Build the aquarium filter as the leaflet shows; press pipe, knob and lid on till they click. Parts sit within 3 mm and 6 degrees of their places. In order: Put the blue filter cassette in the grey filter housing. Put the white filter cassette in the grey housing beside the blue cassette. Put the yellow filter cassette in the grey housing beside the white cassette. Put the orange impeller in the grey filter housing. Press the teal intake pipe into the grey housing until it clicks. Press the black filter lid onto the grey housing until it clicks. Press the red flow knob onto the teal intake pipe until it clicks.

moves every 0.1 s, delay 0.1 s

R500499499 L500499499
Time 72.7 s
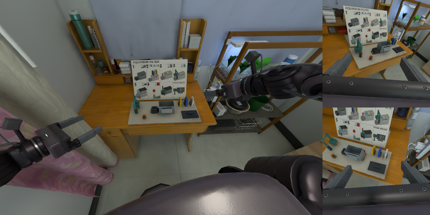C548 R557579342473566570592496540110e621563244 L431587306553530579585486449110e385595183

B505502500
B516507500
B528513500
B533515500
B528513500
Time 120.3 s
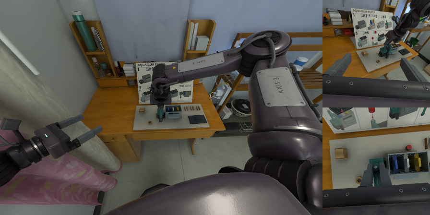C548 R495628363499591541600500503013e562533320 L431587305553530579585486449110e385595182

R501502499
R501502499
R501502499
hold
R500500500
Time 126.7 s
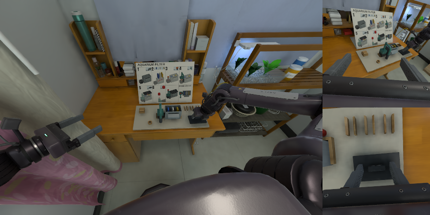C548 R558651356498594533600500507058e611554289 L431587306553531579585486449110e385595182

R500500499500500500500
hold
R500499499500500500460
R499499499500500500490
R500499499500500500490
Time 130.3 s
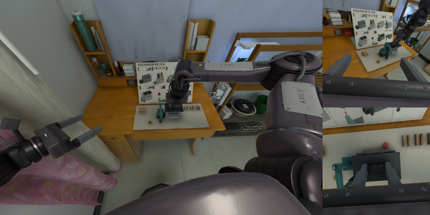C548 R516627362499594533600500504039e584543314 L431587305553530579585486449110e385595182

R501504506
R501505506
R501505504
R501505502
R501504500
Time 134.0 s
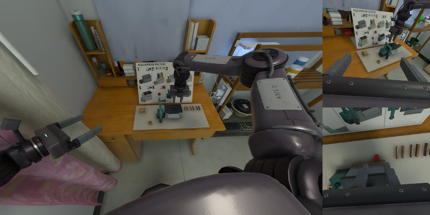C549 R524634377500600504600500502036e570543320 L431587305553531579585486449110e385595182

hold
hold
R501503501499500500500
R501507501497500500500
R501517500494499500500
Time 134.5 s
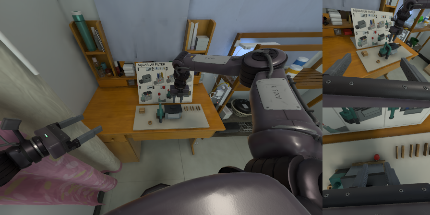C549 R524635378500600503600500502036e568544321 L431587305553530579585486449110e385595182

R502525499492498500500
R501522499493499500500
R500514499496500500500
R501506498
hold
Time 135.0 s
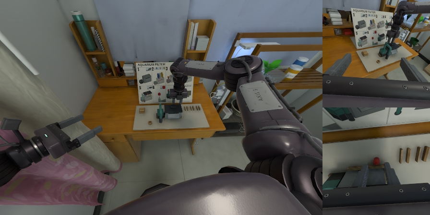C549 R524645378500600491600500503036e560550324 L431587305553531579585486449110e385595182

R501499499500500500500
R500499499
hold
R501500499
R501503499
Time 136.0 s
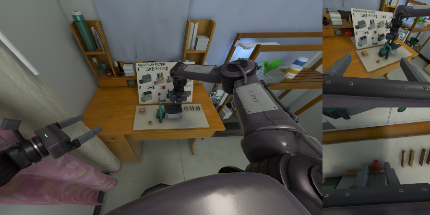C549 R524652378501600491600500503036e559554324 L431587305553530579585486449110e385595182

R500505499
R500503499
hold
hold
hold
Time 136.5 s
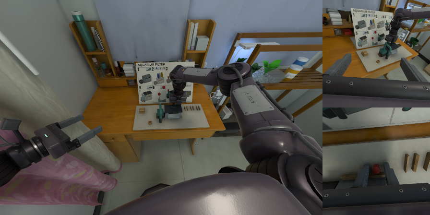C549 R524655378501600491600500504019e558555324 L431587305553530579585486449110e385595182

hold
hold
hold
R501493499
R501485499
R500471499
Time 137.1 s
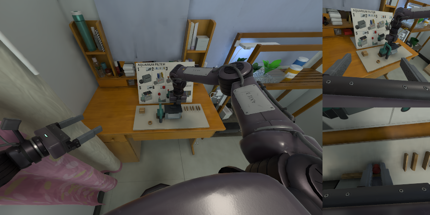C549 R524652378501600491600500504017e559553324 L431587305553530579585486449110e385595182

R500460498
R496453495500499500500
R490451492500498500500e498470496
R479457485e491465495
R469466478499499500500e488471495
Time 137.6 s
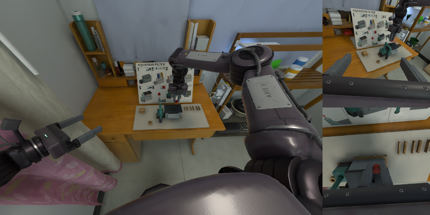C549 R519628375500600492600500506017e560538322 L431587305553530579585486448110e385595182

R463474474499499500500e484478496
R461478474500499500500e482482497
R462482475500499500500e481486497
R466487477e481486496
R477495484500499501500e485491498
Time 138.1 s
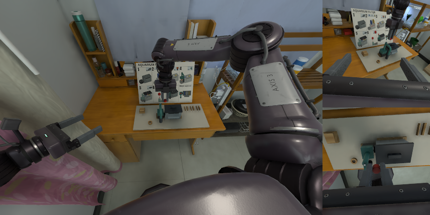C549 R499617362501600491600500507017e552527320 L431587305553530579585486449110e385595182

R488501491
R496503496
hold
hold
hold
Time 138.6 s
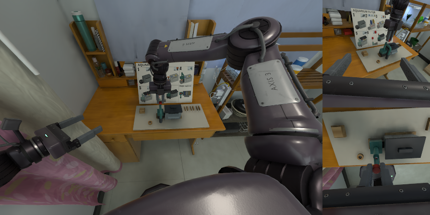C549 R495618360500600491600500508017e551527319 L431587305553530579585486449110e385595182

R501501503500499499500
R501503508
R501505509
R502506508500500500500
R502506504
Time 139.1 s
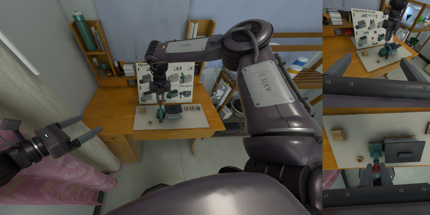C549 R495620363502600491600499509017e548529320 L431587305553530579585486449110e386595182

R501505501
R501504499
R501504499
R501504499
R501503499
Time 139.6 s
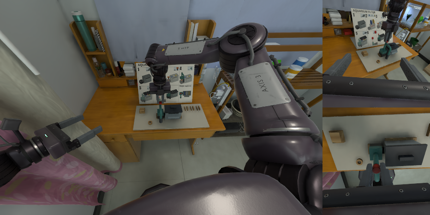C548 R495623364502600491600499509017e547530321 L431587305553530579585486449110e386595182

hold
hold
R502504499
R503507499
R503509498
R504512498
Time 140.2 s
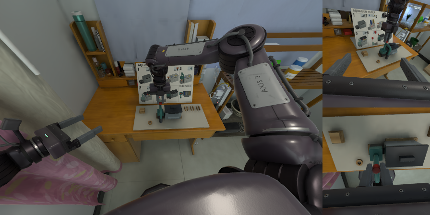C548 R495623364501600492600500509017e548531322 L431587305553530579585486448110e386595182

hold
hold
R503506498
R502501499499500499513
R502499499
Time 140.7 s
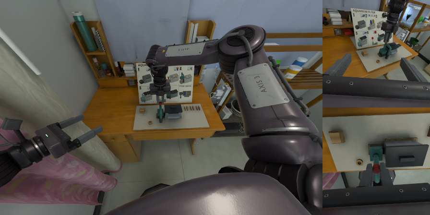C548 R495623364501600491600500509017e547531322 L431587306553530579585486449110e385595183

hold
R502499499
hold
hold
hold
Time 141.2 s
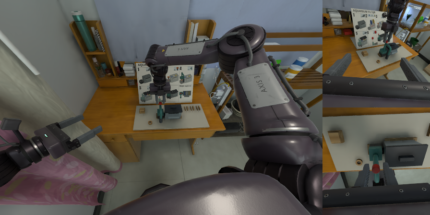C548 R495623364502600491600499509030e547531321 L431587305553530579585486449110e385595182

R500493499
R502486497
R507481489
R515480478
R523482467
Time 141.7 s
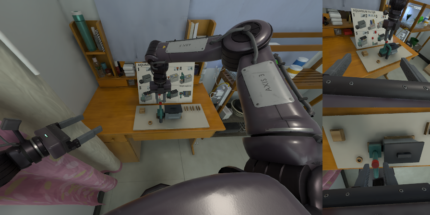C549 R497617360502600491600499509030e553526319 L431587305553530579585486448110e386595182

R528486458e543488488
R530490454e542484482
R530491453e540488481
R528492456e537497483
R525494462e533501485
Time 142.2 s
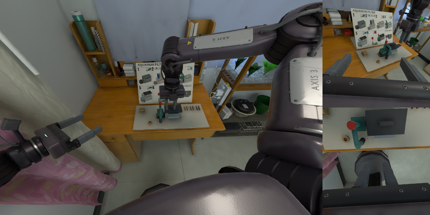C548 R511610338501600491600499509030e577521310 L431587305553530579585486448110e385595182

R519496472
R511497483
R505498492
R502499497
hold
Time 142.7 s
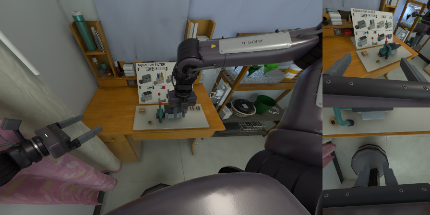C548 R518608327502600491600499509030e584522306 L431587306553530579585486448110e385595182

hold
hold
hold
hold
hold
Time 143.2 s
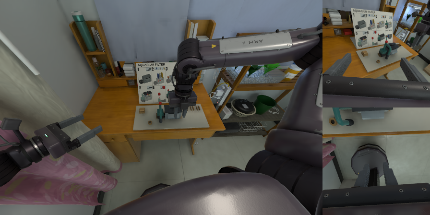C548 R518608327502600491600499509030e584522306 L431587306553530579585486449110e385595182

hold
hold
hold
hold
hold
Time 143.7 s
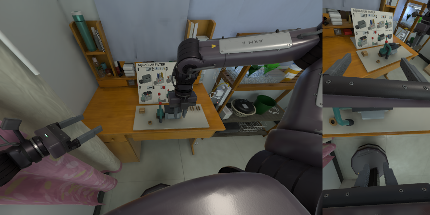C548 R518608327502600491600499509030e584522306 L431587306553530579585486449110e385595182

done
